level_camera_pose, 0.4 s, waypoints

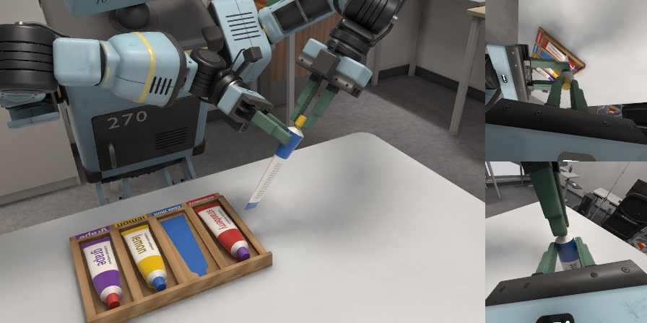R 60 373 695, 71 38 -59, -40 -48 -78, 36. L 87 341 701, -52 82 -24, 69 24 -68, 17. Base. Camera 553, -2 51 86, 100 5 0
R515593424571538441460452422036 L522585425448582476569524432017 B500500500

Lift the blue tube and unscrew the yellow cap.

R515593424572537441461452422030 L522585425448582477558514420027
